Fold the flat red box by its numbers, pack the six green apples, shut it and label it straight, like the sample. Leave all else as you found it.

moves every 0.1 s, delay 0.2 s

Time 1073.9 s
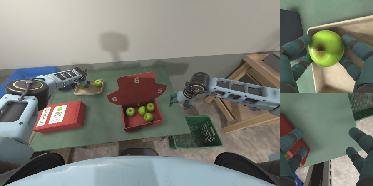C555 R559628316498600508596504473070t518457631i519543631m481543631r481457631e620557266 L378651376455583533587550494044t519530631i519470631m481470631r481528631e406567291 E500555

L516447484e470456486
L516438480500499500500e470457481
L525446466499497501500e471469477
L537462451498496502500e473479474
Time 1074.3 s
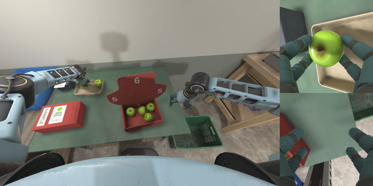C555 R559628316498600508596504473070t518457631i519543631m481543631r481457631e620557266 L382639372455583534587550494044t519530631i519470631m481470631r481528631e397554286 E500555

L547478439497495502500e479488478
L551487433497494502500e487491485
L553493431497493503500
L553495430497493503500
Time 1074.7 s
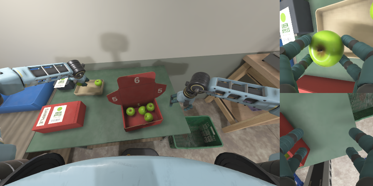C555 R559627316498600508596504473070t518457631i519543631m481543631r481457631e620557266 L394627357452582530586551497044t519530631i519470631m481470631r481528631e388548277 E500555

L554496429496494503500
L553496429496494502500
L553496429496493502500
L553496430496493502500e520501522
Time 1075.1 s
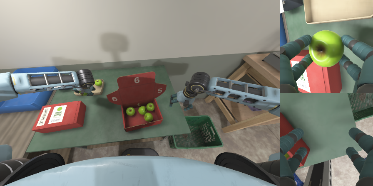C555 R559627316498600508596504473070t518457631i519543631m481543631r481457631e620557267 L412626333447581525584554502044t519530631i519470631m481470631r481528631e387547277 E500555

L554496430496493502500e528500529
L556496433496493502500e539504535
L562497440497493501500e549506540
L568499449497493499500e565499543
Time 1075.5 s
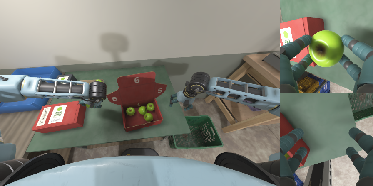C555 R559627316498600508596504473070t518457631i519543631m481543631r481457631e620557267 L431624310444581518583556506044t519530631i519470631m481470631r481528631e396548285 E500555

L573500464497492496500e573496538
L577501477497492494500e574492531
L579502490498492492500e569502521
L580503499499492490500e561507514
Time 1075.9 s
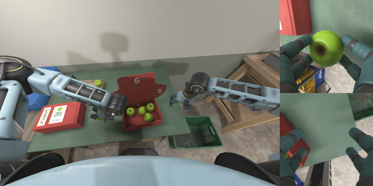C555 R558628316498600508596504473070t518457631i519543631m481543631r481457631e620557267 L453624295444582511583555511044t519530631i519470631m481470631r481528631e418548299 E500555

L575513505499492490500
L566523508500493490500
L545538508
L523549507500498495500
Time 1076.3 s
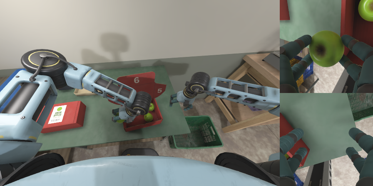C555 R558628316498600508596504473070t518457631i519543631m481543631r481457631e619557267 L479627295451587505586547518044t519530631i519470631m481470631r481528631e438552303 E500555

L507549504
L499541503e502528496
L497531502501500498500m500513498e499521497
L497523501
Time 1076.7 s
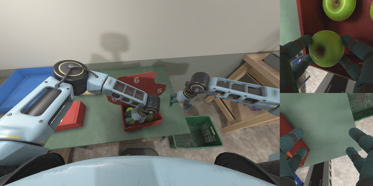C555 R558628316498600508596504473070t518457631i519543631m481543631r481457631e619557267 L488642297455589503588543521044t519530631i519470631m481470631r481528631e444561302 E500555

L498514500
hold
hold
hold
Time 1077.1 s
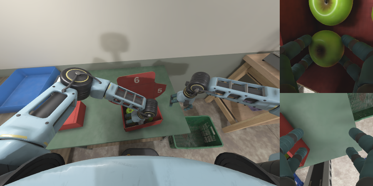C555 R558627316498600508596504473070t518457631i519543631m481543631r481457631e619557266 L487649298456590504588542521044t519530631i519470631m481470631r481528631e444565301 E500555

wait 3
L498499500
hold
hold
L498500499
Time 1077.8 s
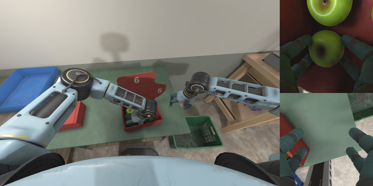C555 R558627316498600508596504473070t518457631i519543631m481543631r481457631e619557267 L487650298456590504588542521044t519530631i519470631m481470631r481528631e443565301 E500555

hold
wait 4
Lt500496500i500507499m500506499r500493499
Lt500499500i500499500m500499500r500499500
Lt500502500i500498500m500498500r500502500
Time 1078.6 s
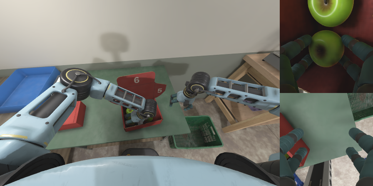C555 R558627316498600508596504473070t518457631i519543631m481543631r481457631e619557267 L487650298456590504588542521044t519530631i519470631m481470631r481528631e443565301 E500555

Lt500502500i500498500m500498500r500502500
Li500499500m500499500r500502500
hold
Lt500503500i500497500m500497500r500503500
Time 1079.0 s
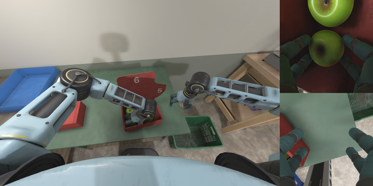C555 R558627316498600508596504473070t518457631i519543631m481543631r481457631e619557267 L487650298456590504588542521048t519532631i519468631m481468631r481530631e443565301 E500555

hold
hold
hold
hold
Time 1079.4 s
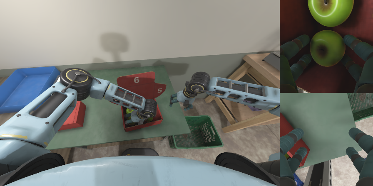C555 R558627316498600508596504473070t518457631i519543631m481543631r481457631e619557267 L487650298456590504588542521053t519535631i519465631m481466631r481533631e443565301 E500555

hold
L500489498
L503471497
L495455494500499499500
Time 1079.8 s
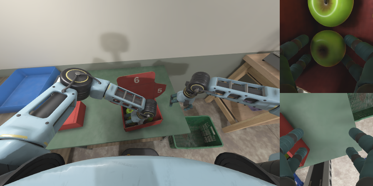C555 R558627316498600508596504473070t518457631i519543631m481543631r481457631e619557267 L487649298456590504588542521054t519535631i519465631m481465631r481533631e443565301 E500555

L478448491499498498500
L455454489498496497500m500499500r500502500
L433467488497494495500
L419480491497493494500t499500500m500500499
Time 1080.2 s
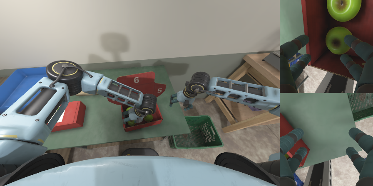C555 R558627316498600508596504473070t518457631i519543631m481543631r481457631e619557267 L481634296459591503589540522054t519535631i519465631m481465631r481533631e433556302 E500555

L413488497498492492500m500500499
L415493510500493489500i500501500m500501500r500499500
L421496526504494486500r500499500
L429499543508496484500
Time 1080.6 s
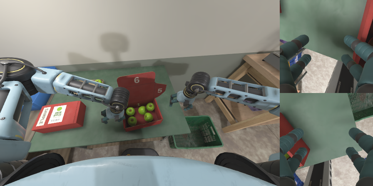C555 R559627316498600508596504473070t518457631i519543631m481543631r481457631e620557266 L455628295468595498591531529054t518535631i519465631m481465631r481535631e401549290 E500555

L439501557511497483500
L447503567514498482500
L452504573516498482500e481502465
L453504576517499482500t500499500
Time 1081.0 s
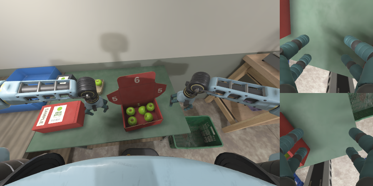C555 R559627316498600508596504473070t518457631i519543631m481543631r481457631e620557267 L434629313488599507593509535053t518535631i519466631m481466631r481534631e381550268 E500555

L454504576517499481500
L454504576517499481500
L454505576517498481500
L455506576517498481500t500499500i500501500m500501500
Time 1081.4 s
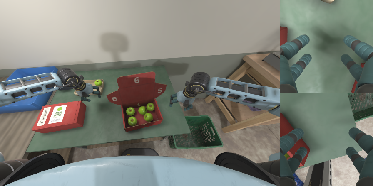C555 R559628316498600508596504473070t518457631i519543631m481543631r481457631e620557267 L419631339510597524592482536052t518534631i519466631m481466631r481534631e379551263 E500555

L458509576517498482500
L468513567515498485500
L482520550511498491500
L494520530507498495500
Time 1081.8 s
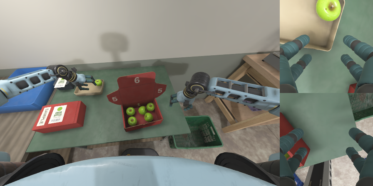C555 R559627316498600508596504473070t518457631i519543631m481543631r481457631e620557267 L406633364530587539584457532051t518534631i519466631m481466631r481534631e384558271 E500555

L500514514
L501506504
hold
hold
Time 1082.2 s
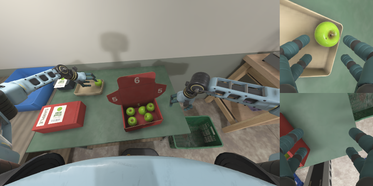C555 R559627316498600508596504473070t518457631i519543631m481543631r481457631e620557266 L405639372533583544582451530051t518533631i519466631m481466631r481534631e389563276 E500555

hold
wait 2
L501499499
hold
hold
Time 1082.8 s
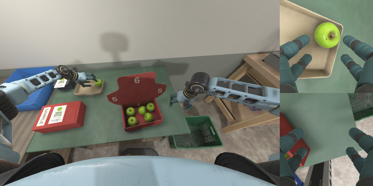C555 R559627316498600508596504473070t518457631i519543631m481543631r481457631e620557266 L405639372533583545582451530051t518533631i519466631m481466631r481534631e389563277 E500555

L506510506496493499500
L510521512493486497500
L512527515493486497500
L510525514495490498500
L508519510498494499500
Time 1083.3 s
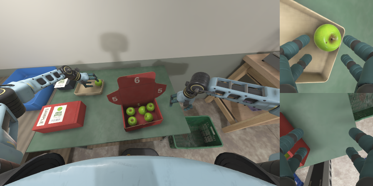C555 R559627316498600508596504473070t518457631i519543631m481543631r481457631e620557267 L407644376530585543576451542051t518533631i519466631m481466631r481534631e394566282 E500555

L506514507t500495500i500505500m500505500r500495500
L503508503
Lt500495500i500505500m500505500r500499500
L500502499t501500500i500505500m500505500
